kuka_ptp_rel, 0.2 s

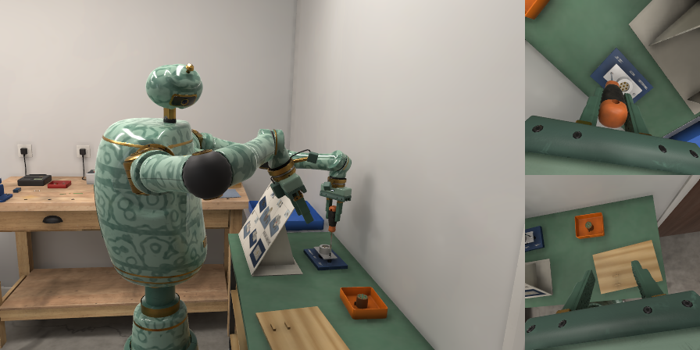R joints 110 57 -93 129 108 -93 -93, 438 -200 353, 46 12 -88, 25 -97 0, 59. L joints 80 28 -71 55 113 -116 -71, 591 265 200, -3 -3 -100, -71 70 1, 32. Torso joints 429. Base. Camera 343 -1260 686, -2 98 -21, 100 2 4

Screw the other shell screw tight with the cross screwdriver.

R: PTP_REL {A1 -0.03, A2 -0.07, A3 -0.01, A4 -0.09, A5 -0.01, A6 0.01, A7 -0.03}
L: PTP_REL {A1 -0.91, A2 -1.23, A3 2.66, A4 -0.64, A5 -1.84, A6 -2.95, A7 -22.85}
L: GRIP(0.0)
